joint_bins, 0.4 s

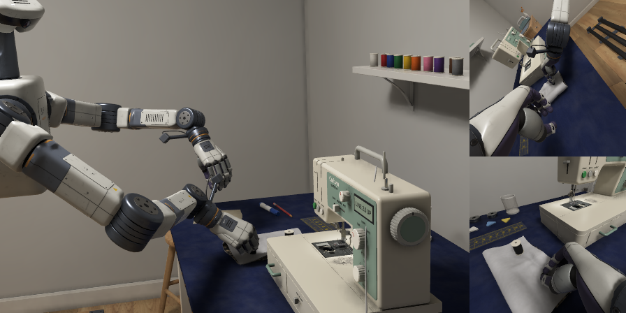R joints 50 17 -79 84 3 -73 138, 636 -7 771, 44 44 -79, 67 -74 -4, 0, tips 15 38 124, 16 55 126, 6 43 68, -10 42 60, -21 41 54. L joints 65 55 -71 97 94 -55 -45, 570 204 895, 17 3 -98, -25 97 -2, 19, tips 15 -30 124, 21 -63 125, 4 -64 125, -13 -64 122, -28 -66 109. Torso joints 673. Base. Camera 328 -1536 1342, 17 96 -20, 98 -19 -5

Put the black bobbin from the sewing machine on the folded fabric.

128 128 128 128 128 128 128 11 128 119 129 126 138 129 128 127 132 128 127 133 127 128 130 128 128 128 128 128 128 128 49 128 128 128 128 128 128 128 128 128 128 128 128 128 128 128 128 128 128 128
